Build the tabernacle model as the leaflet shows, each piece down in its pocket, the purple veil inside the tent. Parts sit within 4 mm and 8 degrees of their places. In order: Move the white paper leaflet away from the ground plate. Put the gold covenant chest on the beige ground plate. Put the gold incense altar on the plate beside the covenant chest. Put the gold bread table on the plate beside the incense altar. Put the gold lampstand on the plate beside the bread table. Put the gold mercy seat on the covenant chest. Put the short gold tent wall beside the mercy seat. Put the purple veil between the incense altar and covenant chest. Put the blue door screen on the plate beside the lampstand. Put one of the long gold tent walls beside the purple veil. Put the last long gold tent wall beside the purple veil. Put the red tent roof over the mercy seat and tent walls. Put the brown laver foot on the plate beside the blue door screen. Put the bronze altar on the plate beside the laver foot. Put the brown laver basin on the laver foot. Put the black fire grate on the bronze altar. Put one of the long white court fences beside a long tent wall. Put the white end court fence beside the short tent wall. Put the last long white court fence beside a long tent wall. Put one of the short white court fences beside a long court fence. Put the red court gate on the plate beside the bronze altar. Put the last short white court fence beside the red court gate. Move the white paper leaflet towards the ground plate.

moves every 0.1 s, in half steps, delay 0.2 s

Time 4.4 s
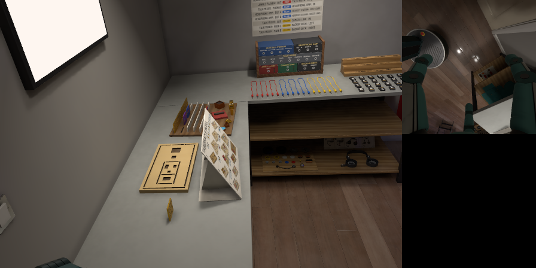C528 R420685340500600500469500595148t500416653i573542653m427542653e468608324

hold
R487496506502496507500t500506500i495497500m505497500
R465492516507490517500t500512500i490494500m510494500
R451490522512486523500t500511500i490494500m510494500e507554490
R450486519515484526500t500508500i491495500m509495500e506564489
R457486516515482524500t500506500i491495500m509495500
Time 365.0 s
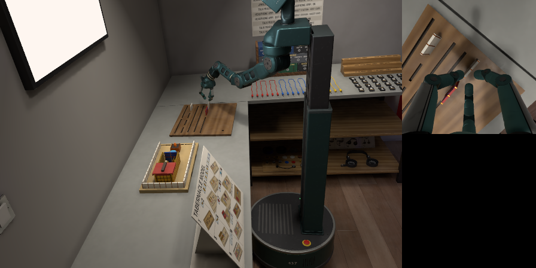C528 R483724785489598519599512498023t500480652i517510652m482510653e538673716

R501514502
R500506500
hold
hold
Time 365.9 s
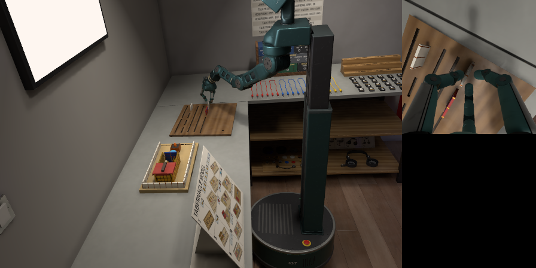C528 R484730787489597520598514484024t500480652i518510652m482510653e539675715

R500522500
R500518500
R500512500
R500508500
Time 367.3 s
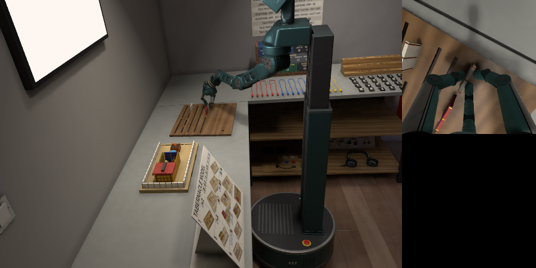C528 R484737787489597520598514484019t500483652i516509653m485509653e539675715

Rt500505500i495497500m505497500
Rt500499500i495497500m501500500
Rt500499499i494497499
Rt500500499i494496499
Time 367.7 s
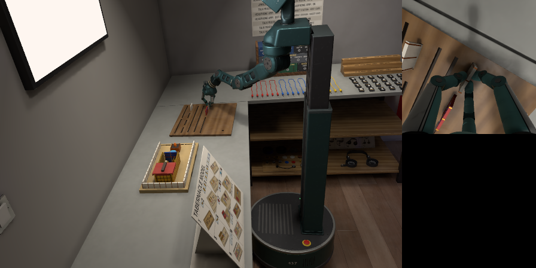C528 R484737787489597520598514484010t500487653i512507653m489506653e539675715

Rt500504498i497498498m503498498
Rt500508497i495497496m507496496
Rt500511496i491495494m511494495
Rt500510496i490494494m510494495
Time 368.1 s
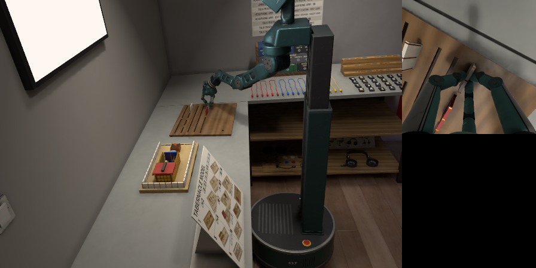C528 R484737787489597520598514484007t500485653i508505653m490506652e539675715

Rt500510495
Ri491494494m508495495
Ri492494495m507495496
hold
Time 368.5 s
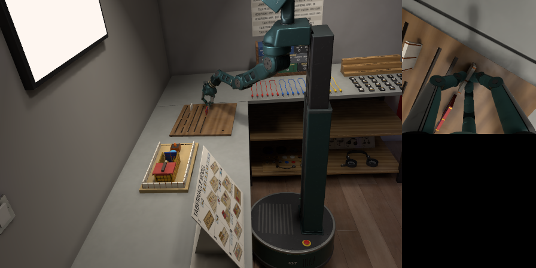C528 R484737787489597520598514484003t500486653i507504652m493504651e539675715

Ri492494495m507495496
R500494500i492494495m507495496
R500488500i492494495m507494496
R502482499i493493495m507494495
R502476499i493493495m507494495
R500478500i493493495m507494495
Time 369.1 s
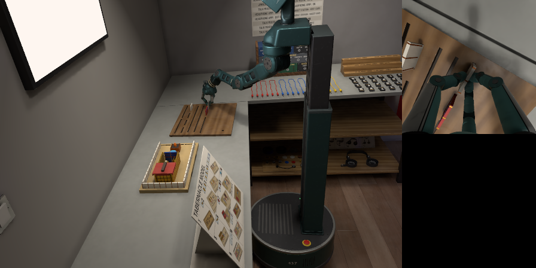C528 R484736787489597520598514484003t500486653i507504652m493504651e539675715

R500482500i493493495m507494495
R500486500i493493495m506494495
R500490500i493493495m506494495
Ri494492495m506493495
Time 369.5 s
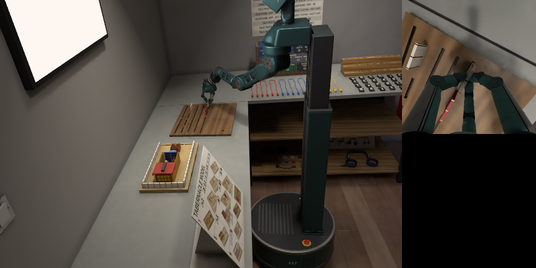C528 R484731787489597520598514484003t500486653i507504652m493504651e539676715

Ri494492495m506493496
Ri494492495m506493496
Ri494492495m506493496
Ri494492495m506493496
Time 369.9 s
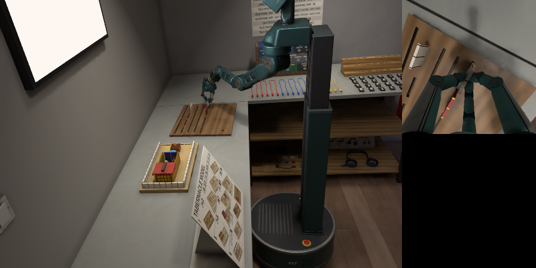C528 R484730787489597520598514484003t500486652i507504652m493504651e539676715

Ri494492495m506493496
R499498498i494492496m506493496
R499488498i495492496m506493496
R498478492500496500500i495492496m506493496
R493466477497488499500i495492495m506493496
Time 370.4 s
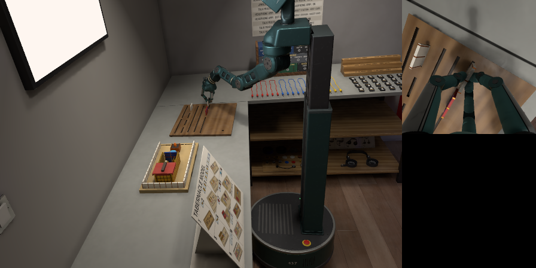C528 R484730787489597520598514484004t500486652i507504652m493504651e539676715

R486460458497480499500i495492495m505493496
R480460436498472496500i495492496m505493496
R476466418498464496500i495492496m505493496
R473474407496460497500i495492496m505493496
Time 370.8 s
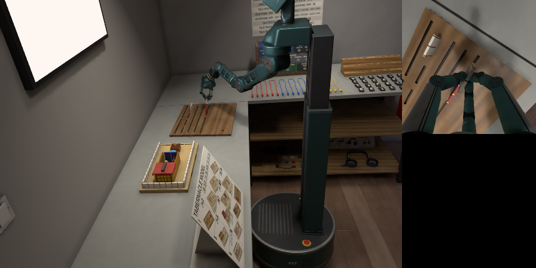C528 R482722780488598518599513495004t500486652i507504652m493504651e539678713

R473480402496460497500i495491496m505493496
R474486399496462497500i495492496m505493496
R472490396497462499500i495492496m505493496
R471494394497460499500i495492496m505492496
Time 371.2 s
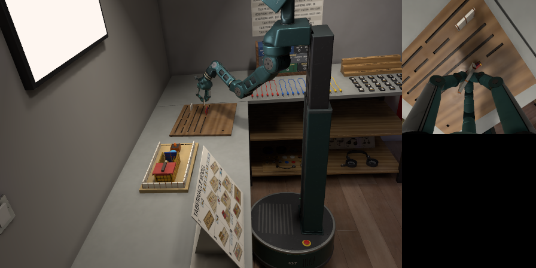C528 R476717760485598513597511523004t500486652i507504652m493504651e537684706

R473496393497460499500i495492496m505492496
R472498391497460499500i495492496m505492496
R474502390497460499500i495492496m505492496
R475504392499462498500i495492496m504492496
